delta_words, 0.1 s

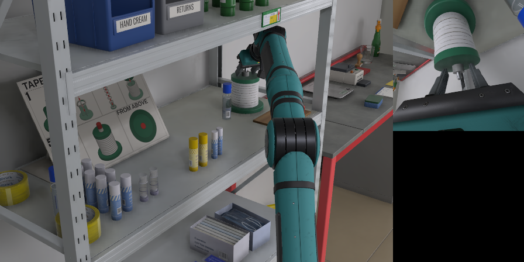R 170 579 1832, -26 70 66, -93 0 -37, 50. Base. Camera 715, 0 40 92, 100 0 0

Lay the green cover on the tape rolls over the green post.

R right 9 up 15 near 17 tipaway 0 B500500500
